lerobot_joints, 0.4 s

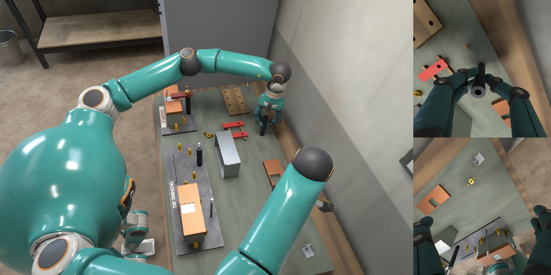R joints 131 56 -79 74 -72 102 -13, 575 -155 201, -1 1 -100, -48 -88 -1, 126, tips 0 -92 134, 12 91 135, -12 91 135. L joints 119 54 -83 55 -78 93 -3, 657 247 86, 0 -1 -100, 87 -50 0, 8, tips 0 12 145, 12 -14 146, -12 -14 146. Torso joints 388. Base. Camera 350 -397 854, 8 61 -79, 99 -11 1
{"right_j1.pos": 130.8, "right_j2.pos": 56.3, "right_j3.pos": -78.6, "right_j4.pos": 73.5, "right_j5.pos": -71.6, "right_j6.pos": 102.5, "right_j7.pos": -13.1, "right_grip.pos": 100, "right_thumb_x.pos": 0.0, "right_thumb_y.pos": -92.2, "right_thumb_z.pos": 134.2, "right_index_x.pos": 11.5, "right_index_y.pos": 91.0, "right_index_z.pos": 135.4, "right_middle_x.pos": -11.5, "right_middle_y.pos": 90.9, "right_middle_z.pos": 135.2, "left_j1.pos": 118.9, "left_j2.pos": 54.3, "left_j3.pos": -82.9, "left_j4.pos": 54.8, "left_j5.pos": -78.0, "left_j6.pos": 92.7, "left_j7.pos": -3.1, "left_grip.pos": 7, "left_thumb_x.pos": 0.0, "left_thumb_y.pos": 11.6, "left_thumb_z.pos": 145.3, "left_index_x.pos": 11.5, "left_index_y.pos": -13.7, "left_index_z.pos": 146.3, "left_middle_x.pos": -11.5, "left_middle_y.pos": -14.2, "left_middle_z.pos": 146.4, "t1.pos": 387.7, "forward.pos": 0.0, "left.pos": 0.0, "turn_left.pos": 0.0}

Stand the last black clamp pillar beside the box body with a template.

{"right_j1.pos": 130.4, "right_j2.pos": 47.3, "right_j3.pos": -81.0, "right_j4.pos": 49.6, "right_j5.pos": -76.1, "right_j6.pos": 103.4, "right_j7.pos": -19.4, "right_grip.pos": 100, "right_thumb_x.pos": 0.0, "right_thumb_y.pos": -92.0, "right_thumb_z.pos": 134.0, "right_index_x.pos": 11.5, "right_index_y.pos": 91.1, "right_index_z.pos": 135.3, "right_middle_x.pos": -11.5, "right_middle_y.pos": 90.9, "right_middle_z.pos": 135.1, "left_j1.pos": 123.9, "left_j2.pos": 54.2, "left_j3.pos": -81.6, "left_j4.pos": 54.2, "left_j5.pos": -77.2, "left_j6.pos": 98.2, "left_j7.pos": -3.9, "left_grip.pos": 0, "left_thumb_x.pos": 0.0, "left_thumb_y.pos": -3.0, "left_thumb_z.pos": 138.3, "left_index_x.pos": 11.5, "left_index_y.pos": -2.2, "left_index_z.pos": 141.4, "left_middle_x.pos": -11.5, "left_middle_y.pos": -1.7, "left_middle_z.pos": 141.4, "t1.pos": 387.8, "forward.pos": 0.0, "left.pos": 0.2, "turn_left.pos": 0.0}
